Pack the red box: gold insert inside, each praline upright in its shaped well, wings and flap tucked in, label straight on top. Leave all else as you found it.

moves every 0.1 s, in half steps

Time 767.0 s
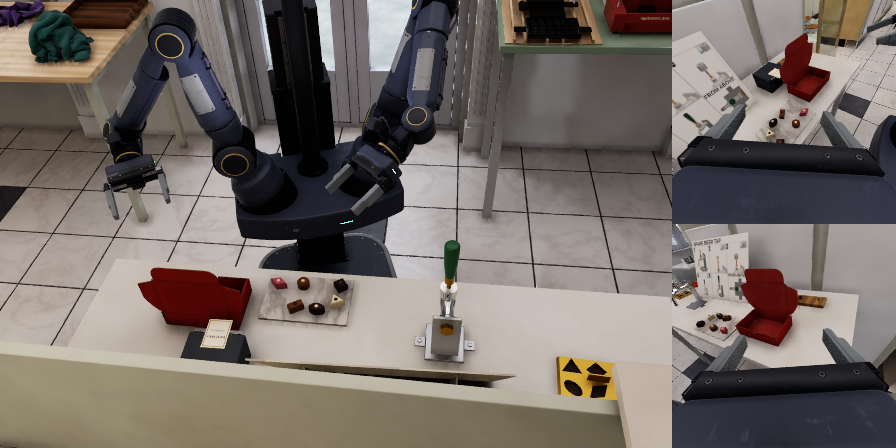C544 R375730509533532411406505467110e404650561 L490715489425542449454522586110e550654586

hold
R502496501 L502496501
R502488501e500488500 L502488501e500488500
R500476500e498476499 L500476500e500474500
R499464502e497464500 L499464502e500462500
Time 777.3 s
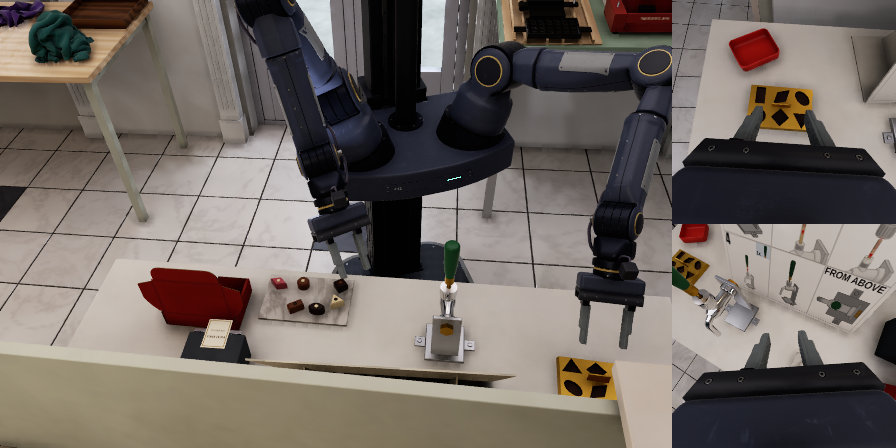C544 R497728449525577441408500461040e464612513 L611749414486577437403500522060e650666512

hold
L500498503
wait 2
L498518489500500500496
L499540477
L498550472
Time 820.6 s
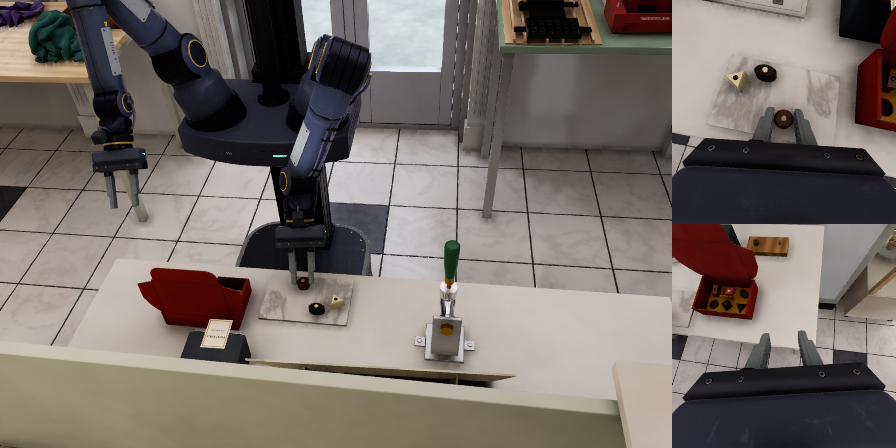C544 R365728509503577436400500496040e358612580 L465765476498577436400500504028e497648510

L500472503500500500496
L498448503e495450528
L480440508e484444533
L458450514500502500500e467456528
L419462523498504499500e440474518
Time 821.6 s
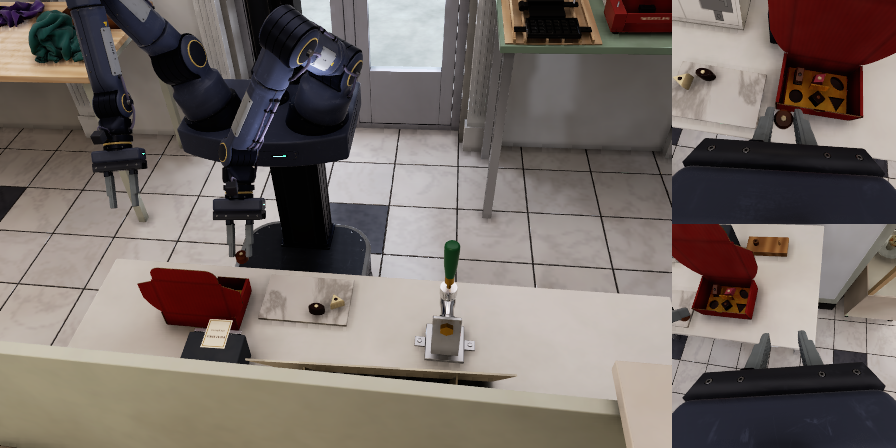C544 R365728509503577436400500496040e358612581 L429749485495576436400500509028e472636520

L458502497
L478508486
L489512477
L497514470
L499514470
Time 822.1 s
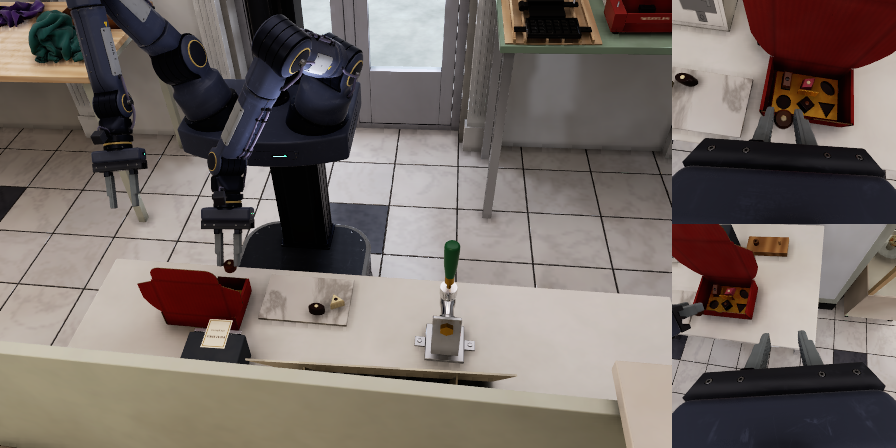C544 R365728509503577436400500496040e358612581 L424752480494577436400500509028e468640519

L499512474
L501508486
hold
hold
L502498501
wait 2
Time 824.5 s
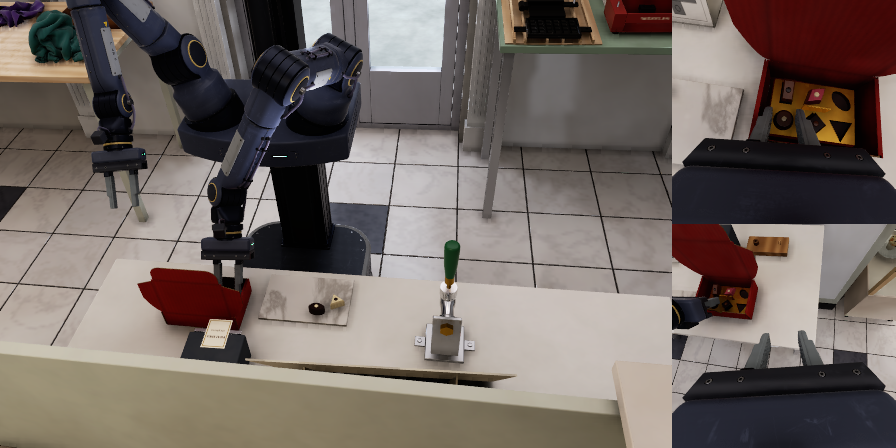C544 R365728509503577436400500496040e358612581 L423763469494576436400500509033e466652512

L497454488494504501500
L495468476489508502500
L495480466484508501500
L495490469484508501496
L497494480
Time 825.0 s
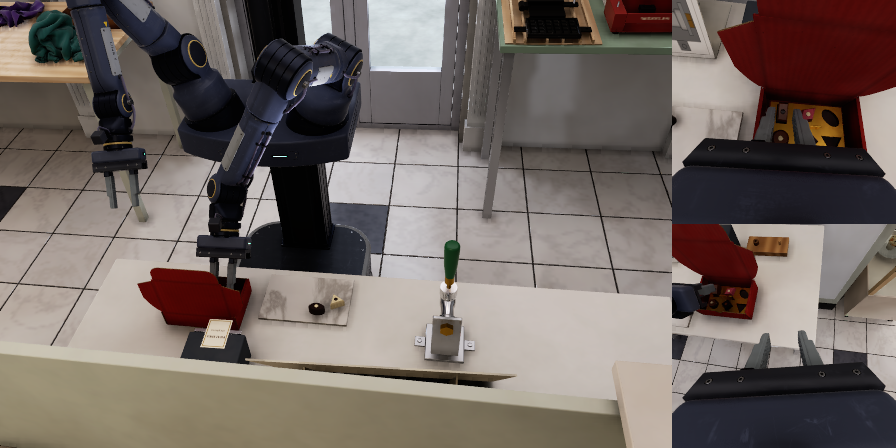C544 R365728509503577436400500496040e358612581 L422757463489569429401500515025e468649513

hold
hold
hold
hold
L500510490
L499522477497502500500
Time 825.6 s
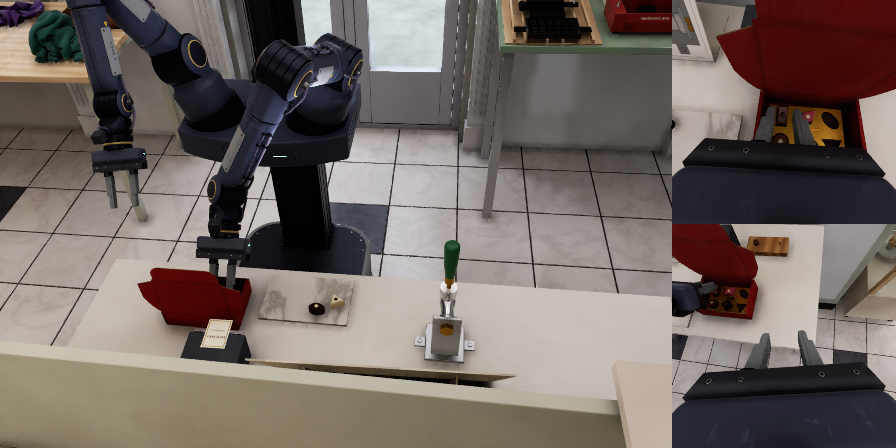C544 R365728509503577436400500496040e358612581 L421757461489569429401500516025e468650513

L499526477
L499522487
L501520496
L503520500e491516496
L502512501
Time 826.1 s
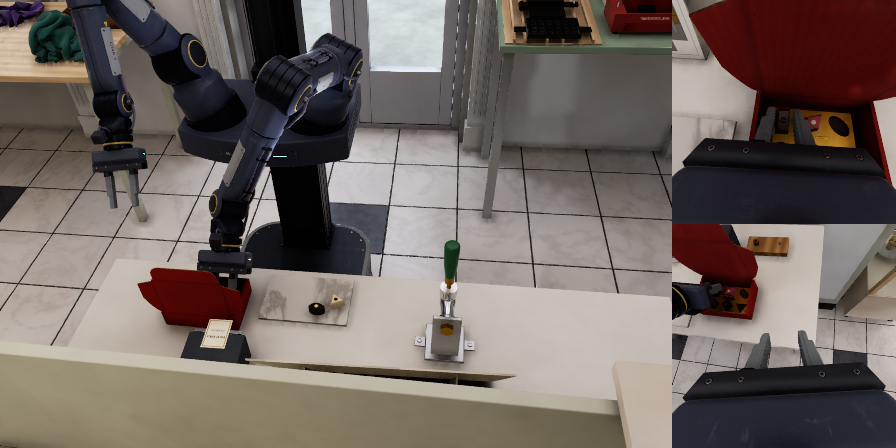C544 R365728509503577436400500496040e358612581 L421764458488568428401500516025e467656510

hold
hold
L502498501500500500496
hold
L502496501
L502496501500500500496
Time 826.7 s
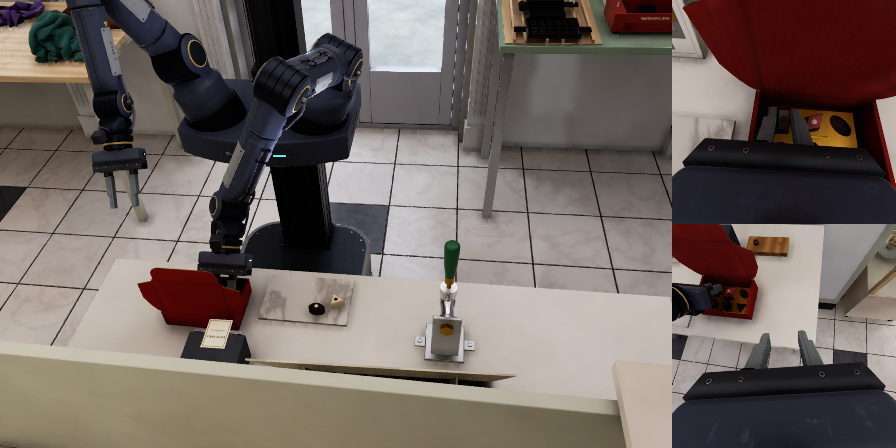C544 R365728509503577436400500496040e358612580 L421764458488568428401500516021e466656510

hold
L502498501500500500496
hold
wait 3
L502492501504498501500
L503486502508498499500
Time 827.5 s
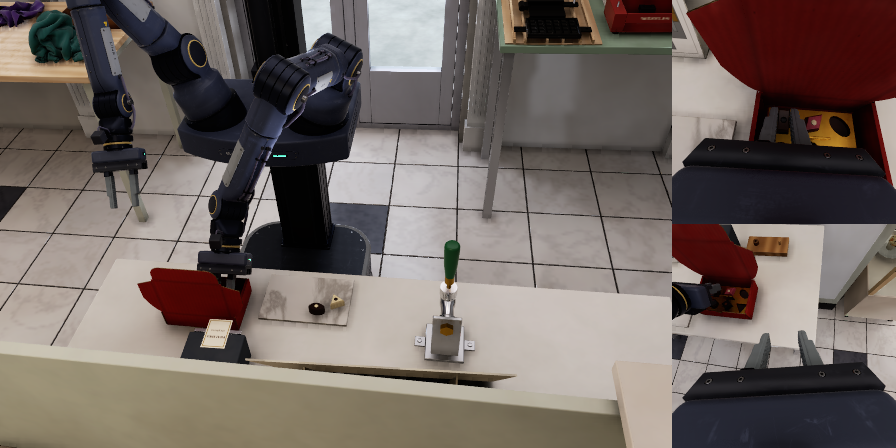C544 R365728509503577436400500496040e358612580 L421763458489570429401500516017e466656510

L504486505520500497500
L504492505528500495500
L502494504531500495500
L502494504527500497500
L501496506516500499500
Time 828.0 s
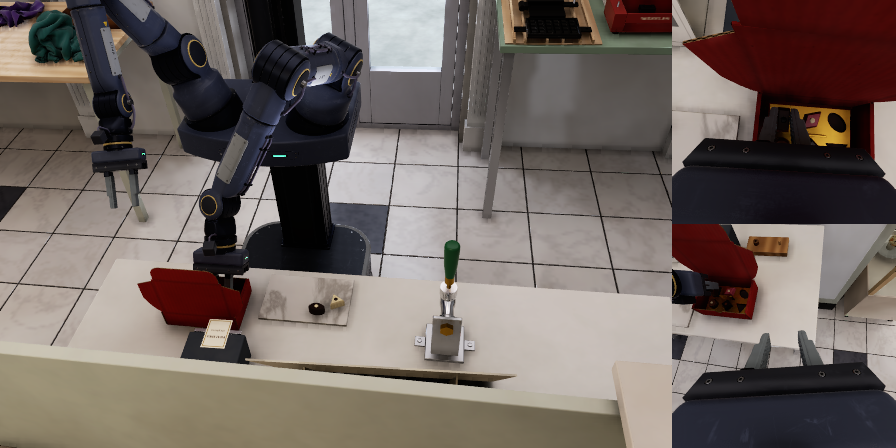C544 R365728509503577436400500496040e358612580 L421761458491584447401500516017e467649513

hold
hold
L502498501
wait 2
L501504498
L502508494
L501512496
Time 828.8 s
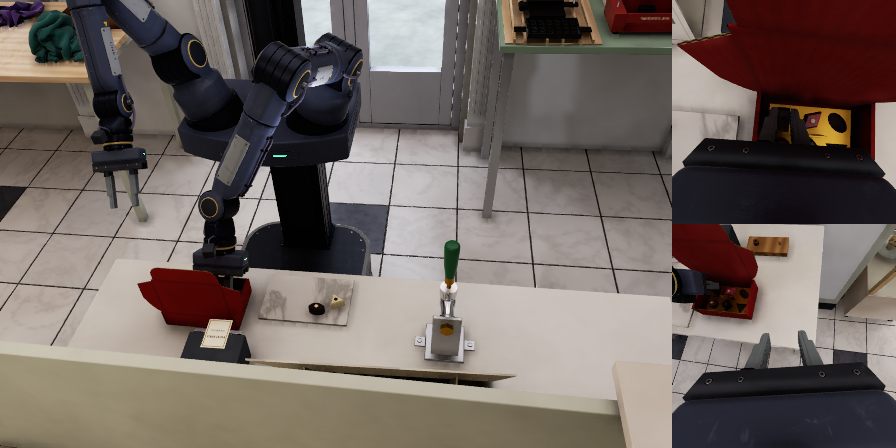C544 R365728509503577436400500496040e358612580 L421762458492585447401500516017e467650513

L501512498
L502512501
L502510501500500500510
L502506501500500500505
hold
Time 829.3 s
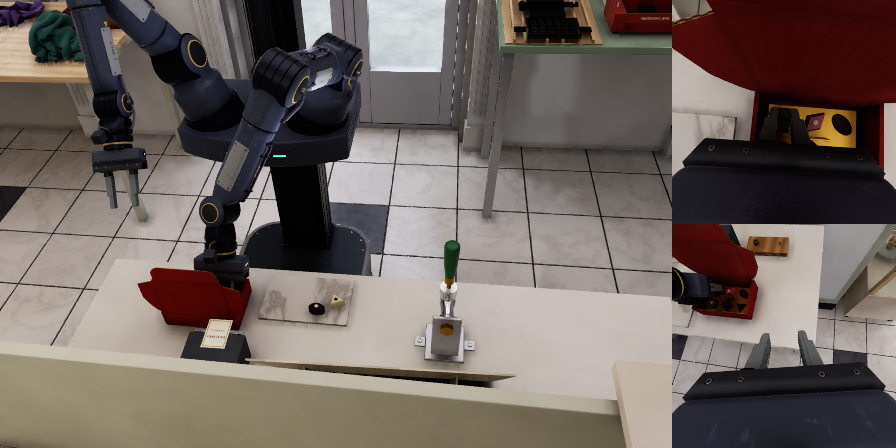C544 R365728509503577436400500496040e358612580 L421765457492585447401500516017e466653512

hold
hold
hold
hold
hold
L503476507
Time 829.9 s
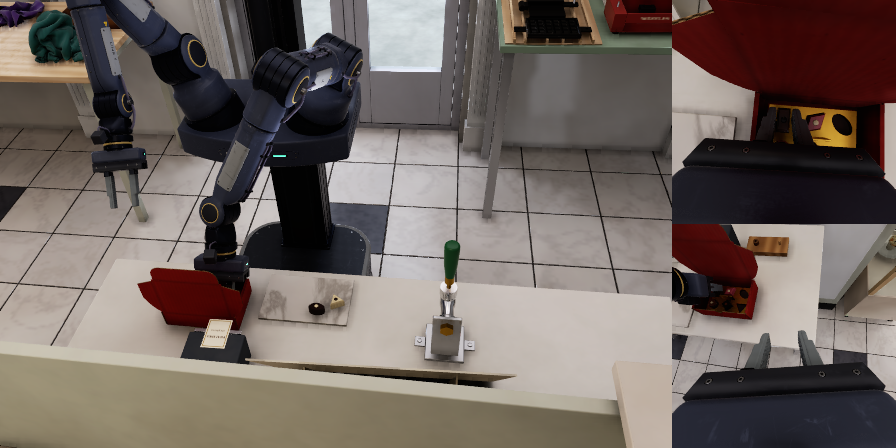C544 R365728509503577436400500496040e358612580 L421766457492585447401500516022e466653512

L504452515
L507438532
L511440550500500500518
L521442560
L536446560
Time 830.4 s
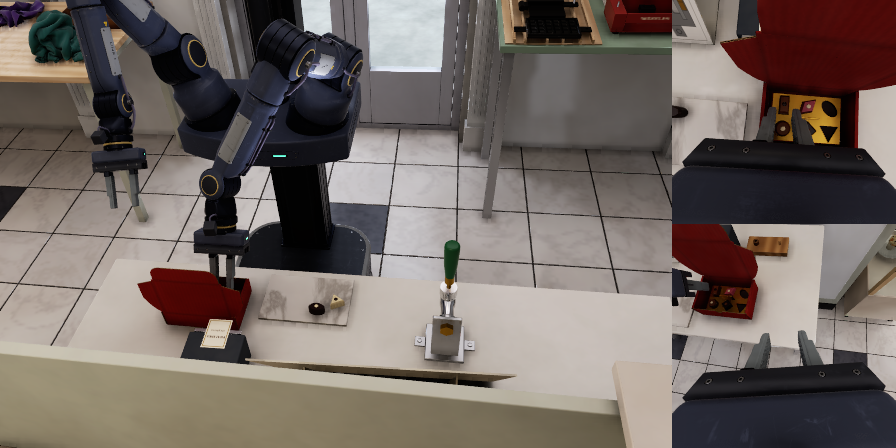C544 R365728509503577436400500496040e358612580 L423752467492584447401500516022e471639518

L573466543503502500500
L607484523506502499500
L632498509506502499500
L637502505506502499500
L638504503506502499500
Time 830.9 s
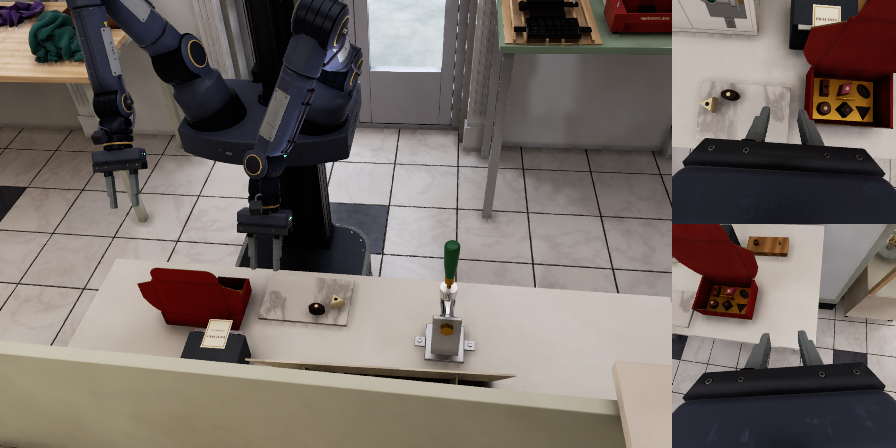C544 R365728509503577436400500496040e358612580 L450747473491586450402500518040e490629523

L641504503506502499500
L638504503506502499500
L625502504506502499500
L600504501506502499500
L571506497
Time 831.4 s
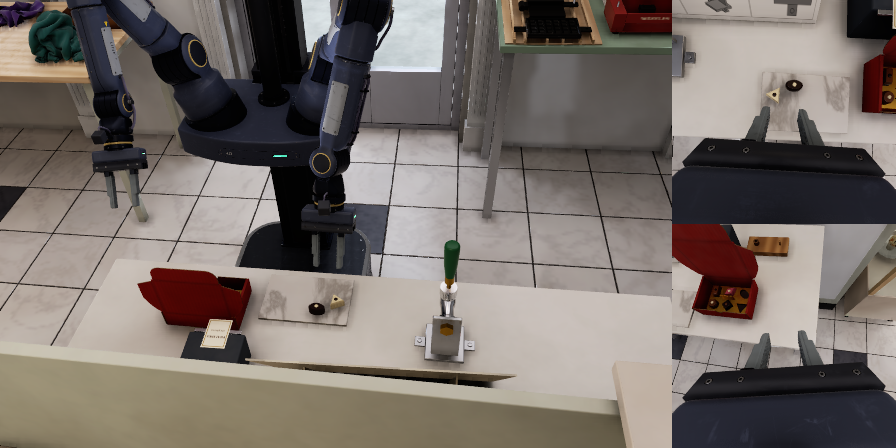C544 R365728509503577436400500496040e358612580 L483748473490589455402499520040e509627529

L539512491501500498500
L517518487
L502524484
L497522483
L497514490
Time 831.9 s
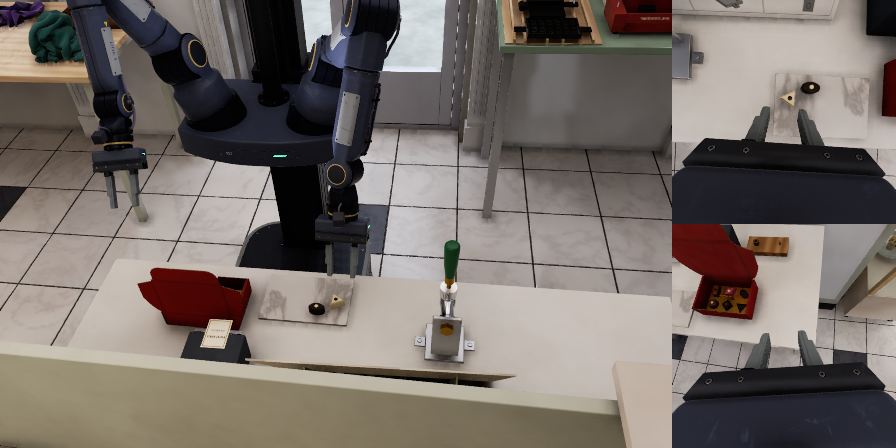C544 R365728509503577436400500496040e358612580 L488753469491589456402500520040e512631525

L500502497500500500500
hold
hold
hold
L493516485
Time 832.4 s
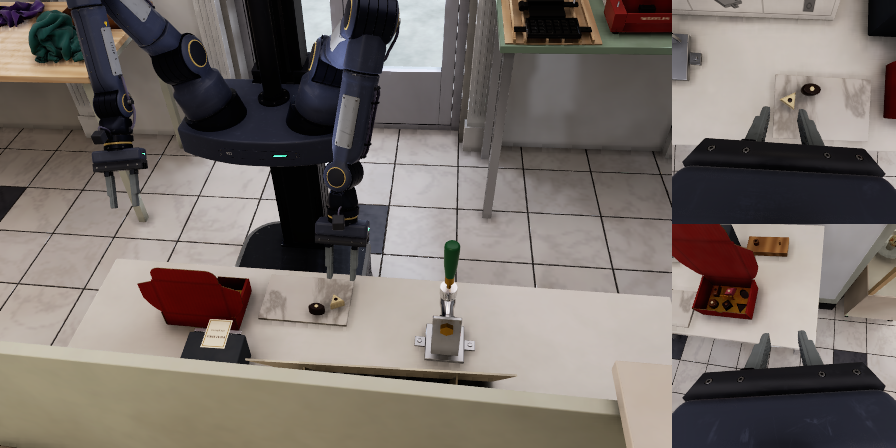C544 R365728509503577436400500496040e358612580 L488754469491589456402500520040e511631525

L487534471500502500500
L485542467
L490538473
L493534485
L498528496499500502496
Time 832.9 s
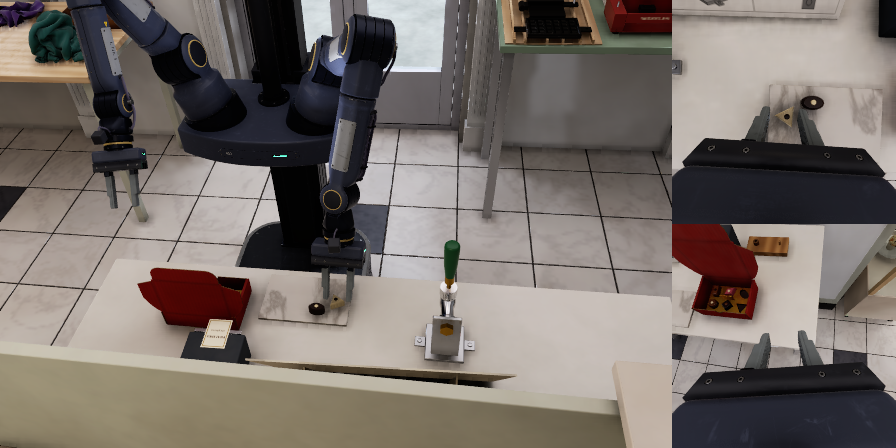C544 R365728509503577436400500496040e358612580 L485763462491589456402500521040e510641517

L502516501
L502504501
hold
hold
L502498501500500500496
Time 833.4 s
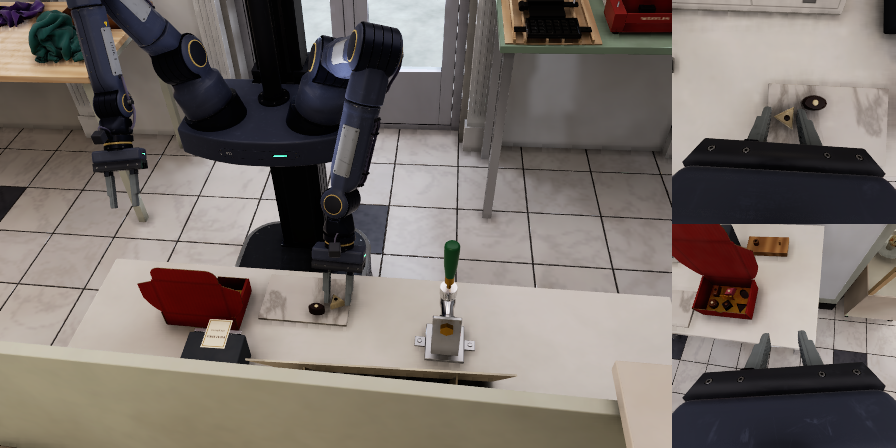C544 R365728509503577436400500496040e358612580 L485766461490589456402499521036e512644516

hold
L500498503500500500496
hold
L500498503500500500496
hold
hold
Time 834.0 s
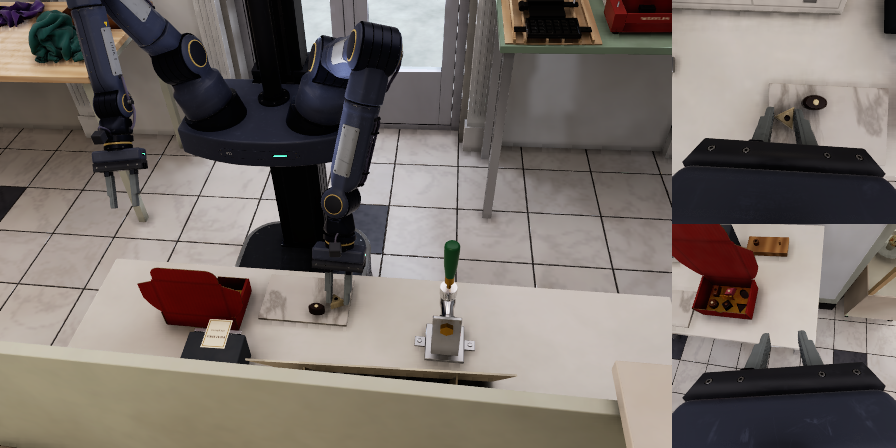C544 R365728509503577436400500496040e358612580 L485766462490589456402499521028e512643516

L499474502
L496450502
L485436507498504499500
L469436512498506499500
L436440523501512498500
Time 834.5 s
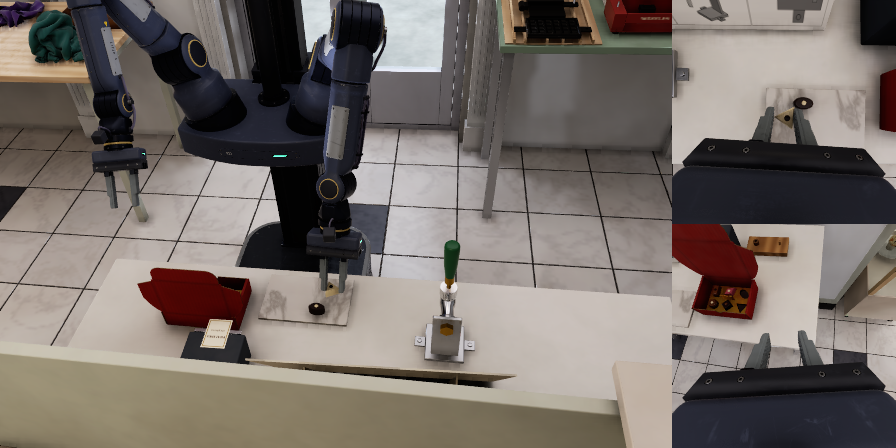C544 R365728509503577436400500496040e358612580 L482754462489589455403500523028e503632521

L404444534501518498500
L385450540500522500500
L378462546500524500500
L374476545500524500500
L367490547500524500500
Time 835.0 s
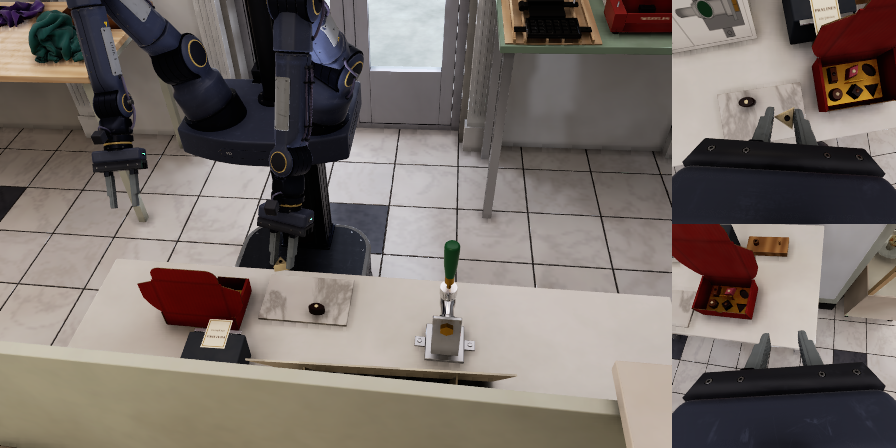C544 R365728509503577436400500496040e358612580 L456743471482589458408500539028e473622534

L373502546500524500500
L371512545500524500500
L376520546500522500500
L389524541499520502500
L415520525499516502500
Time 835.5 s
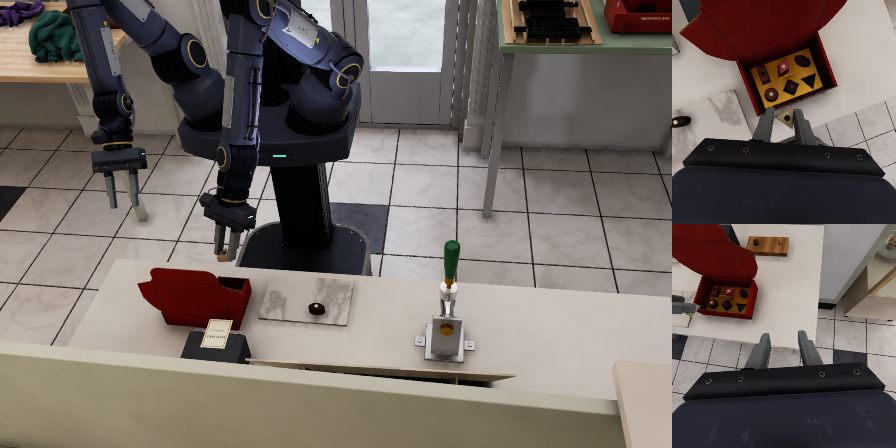C544 R365728509503577436400500496040e358612580 L420747484474589463419501559028e452626540

L440518511502510501500e459526505
L460514498502506501500e466524503
L473514490499504502500e474522499
L479514485e472524497
L482514480e472526497
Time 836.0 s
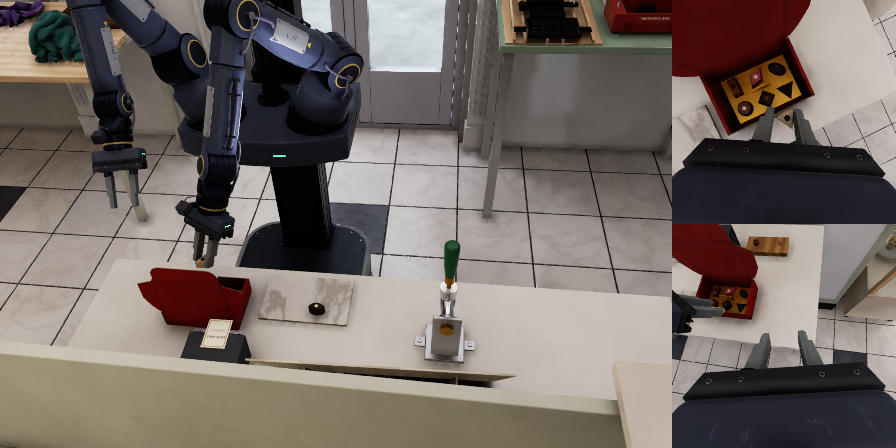C544 R365728509503577436400500496040e358612580 L409752483471589465422500563028e443633541

L482514477e475528497
L485514479e478526496
L491506489e487516498
L498500496e496506499
Le501502498
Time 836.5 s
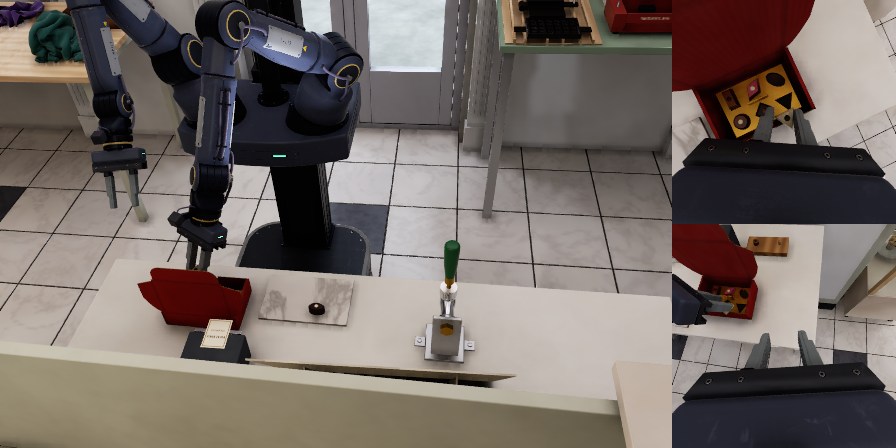C544 R365728509503577436400500496040e358612581 L405754479471589465422500563028e438637541

hold
hold
hold
L489508487
L477520474
